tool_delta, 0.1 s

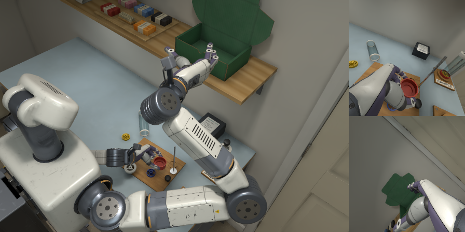R 56 444 653, -16 0 99, 99 2 16, 96, tips 15 -12 123, 21 106 124, 4 106 125, -13 107 122, -28 104 102. L -33 1066 699, 74 65 -17, -13 -11 -98, 35, tips 15 -12 124, 15 -79 125, 6 -45 63, -10 -41 57, -21 -40 52. Camera 1160, 2 74 67, 100 -3 0

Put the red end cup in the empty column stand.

R500500500 L510540518486502515485t501484498i501515498m500500500r500500500l500499499
